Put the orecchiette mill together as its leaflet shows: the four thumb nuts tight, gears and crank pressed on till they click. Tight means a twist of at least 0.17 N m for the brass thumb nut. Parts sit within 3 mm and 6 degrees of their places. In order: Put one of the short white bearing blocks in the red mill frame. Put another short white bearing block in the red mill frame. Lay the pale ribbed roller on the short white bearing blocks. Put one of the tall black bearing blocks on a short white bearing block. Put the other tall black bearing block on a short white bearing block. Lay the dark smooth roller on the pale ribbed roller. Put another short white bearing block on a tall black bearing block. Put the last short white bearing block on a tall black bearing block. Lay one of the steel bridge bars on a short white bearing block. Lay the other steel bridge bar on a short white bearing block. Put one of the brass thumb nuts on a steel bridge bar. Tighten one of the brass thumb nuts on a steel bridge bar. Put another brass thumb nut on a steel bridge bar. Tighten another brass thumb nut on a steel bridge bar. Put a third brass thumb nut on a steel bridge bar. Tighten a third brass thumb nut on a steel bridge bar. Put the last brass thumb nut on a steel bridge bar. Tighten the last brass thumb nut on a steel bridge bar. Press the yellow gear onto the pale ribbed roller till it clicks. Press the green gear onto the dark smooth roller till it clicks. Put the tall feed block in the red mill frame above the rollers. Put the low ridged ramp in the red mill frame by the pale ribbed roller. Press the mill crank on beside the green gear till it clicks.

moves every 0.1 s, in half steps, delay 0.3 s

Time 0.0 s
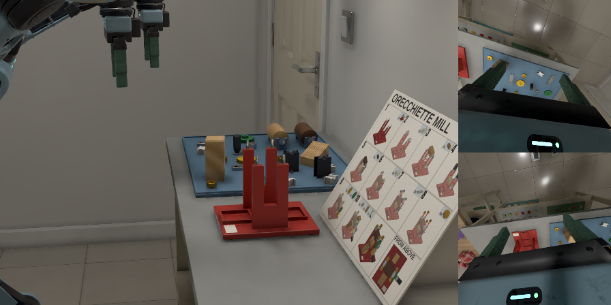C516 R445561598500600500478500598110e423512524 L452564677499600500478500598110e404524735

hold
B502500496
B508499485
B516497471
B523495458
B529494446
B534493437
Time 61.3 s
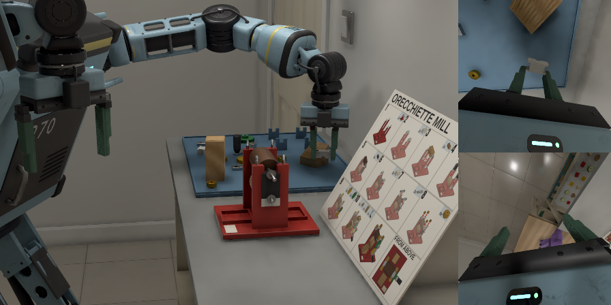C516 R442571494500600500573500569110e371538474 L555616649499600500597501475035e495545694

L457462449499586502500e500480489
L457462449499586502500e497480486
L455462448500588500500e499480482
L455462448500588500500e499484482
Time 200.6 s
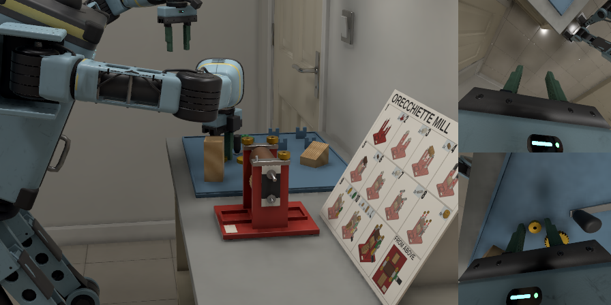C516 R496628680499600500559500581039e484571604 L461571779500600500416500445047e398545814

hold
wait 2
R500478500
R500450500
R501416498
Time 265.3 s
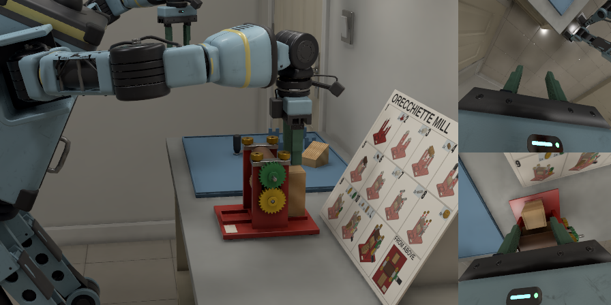C516 R532595586500600503513503401061e462548551 L461571779500600500416500445047e398545814

R527532618509472489500e538512543
R530530622510474487500e537508546
R527532620508474486500
R527532618508474486500
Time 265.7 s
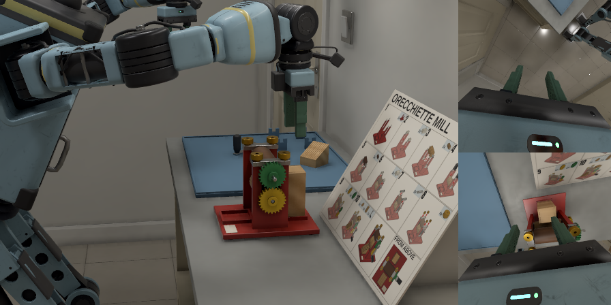C516 R534586597504600505522504403065e466543557 L461572779500600500416500445047e398545814

R527534618508474486500
R527534618506474485500
R529534619505474483500
R529532619505474483500
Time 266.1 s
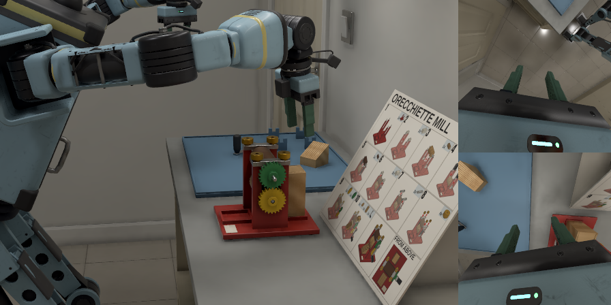C516 R540593624512598513542507409065e474546568 L461571779500600500416500445047e398545814

R527530618505474483500
R526532616504476485500
R523536597504480486500
R519538571503486488500
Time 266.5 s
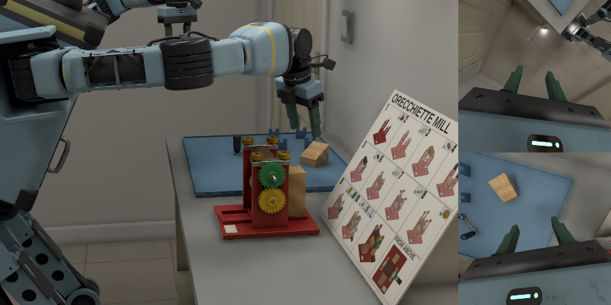C516 R546600650520596521560505420065e481551584 L461571779500600500416500445047e398545814

R512536538501492492500
R508528512
R504516500
R500506500
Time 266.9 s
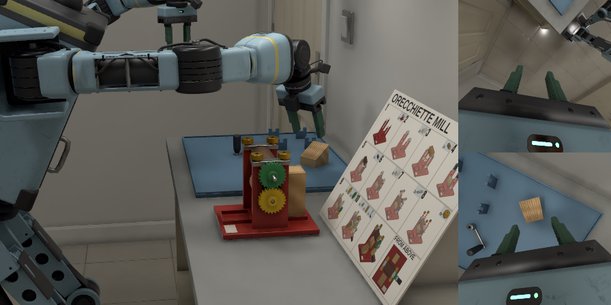C516 R550608672525593526571501430065e484556600 L461571780500600500416500445047e398545814

hold
hold
hold
R507518505502502501500
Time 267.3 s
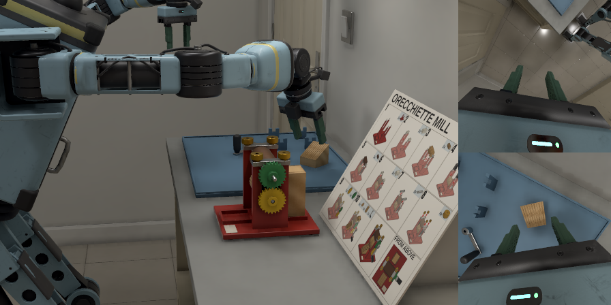C516 R551612673526593527572500431065e485558602 L461571779500600500416500445047e398545814

R510538511
R510550513503502499500
R509548508e500520515
R505536504500500500500
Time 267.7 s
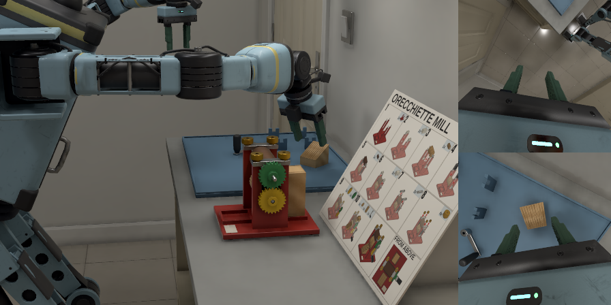C516 R552615674526593527572501430065e485559602 L461571779500600500416500445047e398545814

R503516503
R500508500
R500502500
hold
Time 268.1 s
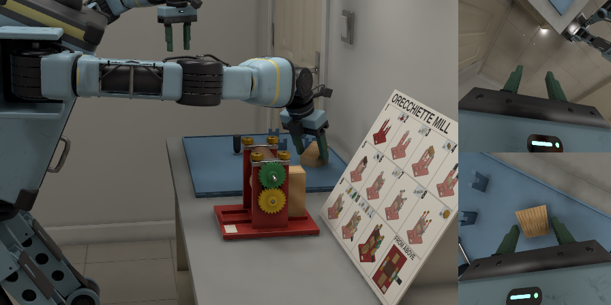C516 R553623676527592528571501430065e485564606 L461571779500600500416500445047e398545814

R500500500500500500460
R500500500500500500460
R500500500500500500460
R500500500500500500490
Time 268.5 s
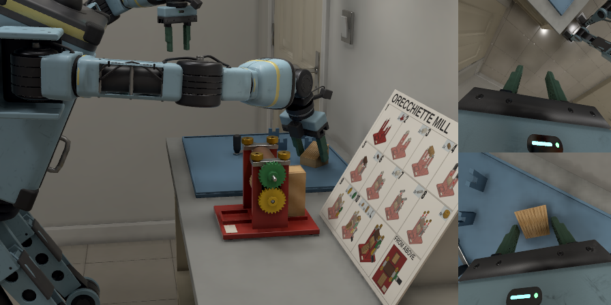C516 R553624676527592528571501430064e485564607 L461571779500600500416500445047e398545814

R500500500500500500490
R500500500500500500490
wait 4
R500478500
R501452498
R495418491
R486400477500502500500
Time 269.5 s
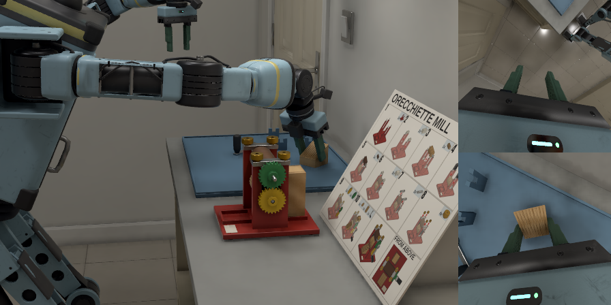C516 R553624676527592528571501430049e485564606 L461571779500600500416500445047e398545814

R471406446499508502500
R454428415499516502500
R444446397501520503500
R440456391500520504500
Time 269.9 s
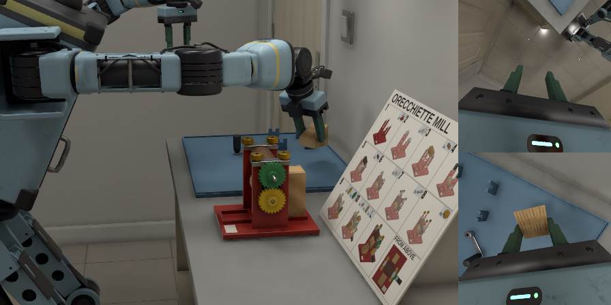C516 R552608673527592528571500429049e485556602 L461571779500600500416500445047e398545814

R438462391498520504500e451472392
R438462391499520502500e444476397
R437464388499520502500e436484401
R437462388499518502500e431490407
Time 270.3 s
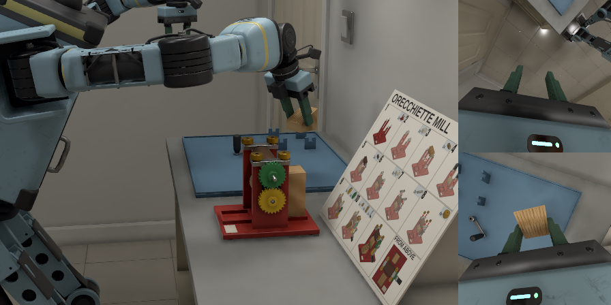C516 R541595653530592524561501421049e479548578 L461571779500600500416500445047e398545814

R439464389498518504500e428494419
R438464391499520502500e422498423
R438464391499520502500
R437464388499522502500
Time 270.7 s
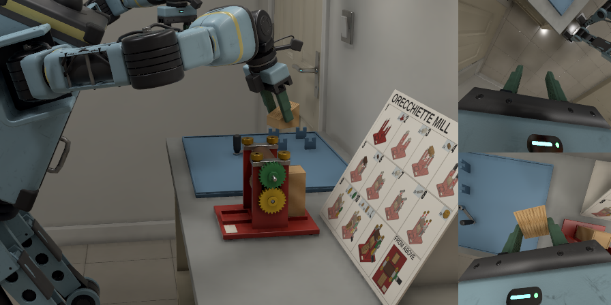C516 R528586628533593519549501413049e465544556 L461571779500600500416500445047e398545814

R438472386499524502500
R439482389500526500500
R447518405500524500500
R461558429500520500500
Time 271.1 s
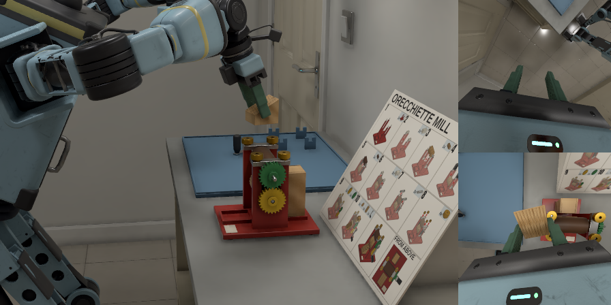C516 R515579604534593514535501406049e447545539 L461571779500600500416500445047e398545814

R480586461500514500500
R492594488500510500500
R498596499
R499590502
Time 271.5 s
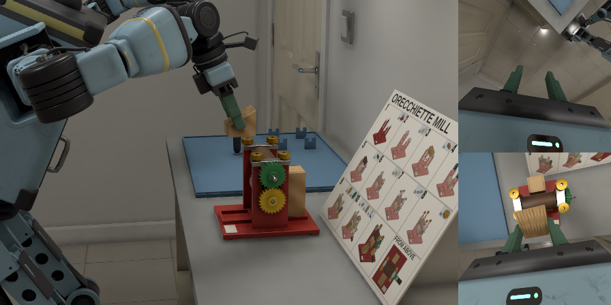C516 R504582583537593508518501402049e429552529 L461571779500600500416500445047e398545814

R498584499
R498574499
R498554499
R500534500
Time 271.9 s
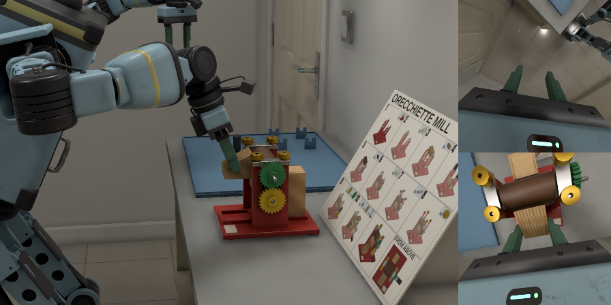C516 R503603582537593506513501401049e426557528 L461571779500600500416500445047e398545814

R500514500
hold
hold
R500500500
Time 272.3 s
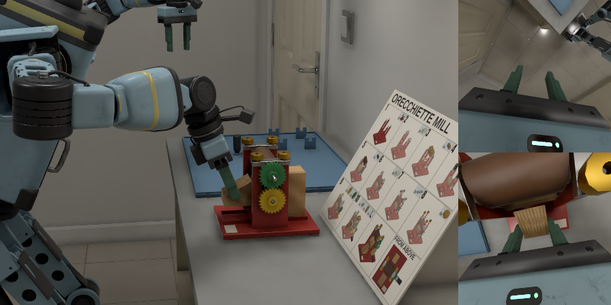C516 R503615582537593506513501401049e425559527 L461571779500600500416500445047e398545814

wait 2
R500502500495500491500
R498506499489500484500
R498508499487500484500
R498508499487500484500
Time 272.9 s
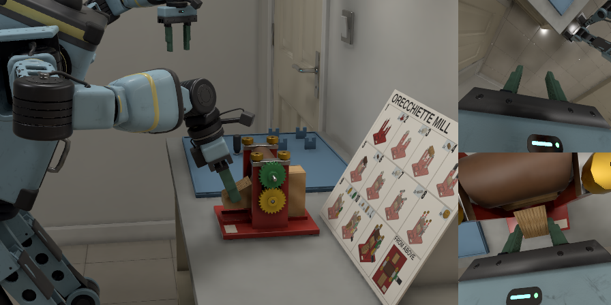C516 R503616582538592505513500401049e425559528 L461571779500600500416500445047e398545814

R500510500490500487500
R499512502495500491500
R497512503
R494508504
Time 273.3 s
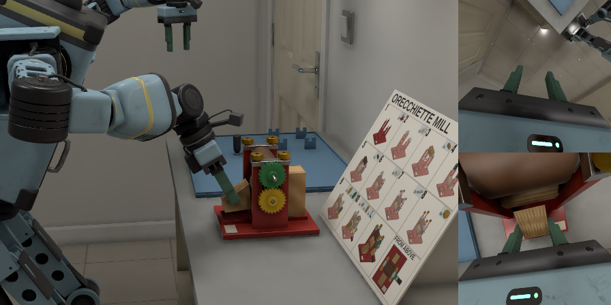C516 R503618581549587497512490401049e424560527 L461571779500600500416500445047e398545814

R496504505501500503500
R496502505502500505500
R498504504509500510500
R499508502513500514500
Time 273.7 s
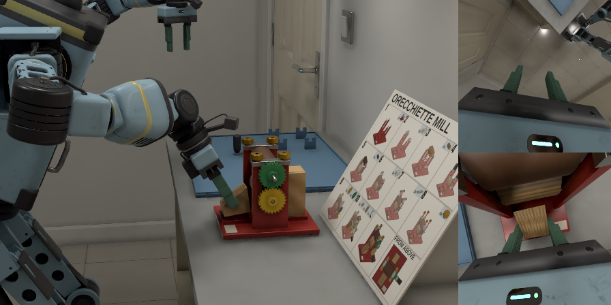C516 R502620582551586496512488401049e424560527 L461571779500600500416500445047e398545814

R499508502514500517500
R499510502513500516500
R501510503508500512500
R502508501504500506512
